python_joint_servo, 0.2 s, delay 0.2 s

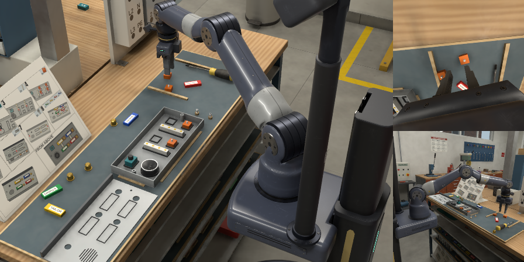R joints 30 69 31 0 81 -42, 625 -328 67, -1 1 -100, 20 -98 -1, 32. Torso joints 542. Base. Camera -330 1218 1293, 37 -67 -64, -88 -47 -2
arm.servo_j([0.529, 1.201, 0.538, 0.007, 1.414, -0.734])
arm.gripper.move(0.032)
torso.move(0.542)
base.move(0.000, 0.000, 0.000)

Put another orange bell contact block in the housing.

arm.servo_j([0.539, 1.311, 0.334, 0.004, 1.499, -0.744])
